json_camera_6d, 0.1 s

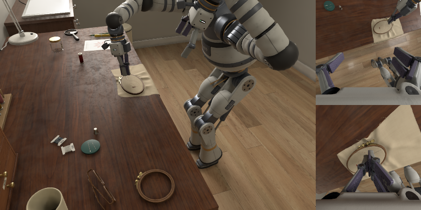R -153 -152 1116, 13 87 48, 33 -50 80, 0. L 82 -204 812, -40 60 69, 0 -76 65, 120. Camera 627, 0 -78 -62
{"right": {"position": [-0.153, -0.152, 1.116], "rotation": [-0.935, -0.056, 0.350, 0.330, -0.498, 0.802], "gripper": 0.000}, "left": {"position": [0.082, -0.204, 0.812], "rotation": [-0.915, -0.262, -0.306, -0.001, -0.758, 0.652], "gripper": 0.120}}

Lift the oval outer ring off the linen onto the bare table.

{"right": {"position": [-0.144, -0.148, 1.110], "rotation": [-0.874, -0.173, 0.453, 0.478, -0.471, 0.741], "gripper": 0.000}, "left": {"position": [0.082, -0.203, 0.813], "rotation": [-0.916, -0.261, -0.306, -0.001, -0.758, 0.652], "gripper": 0.120}}
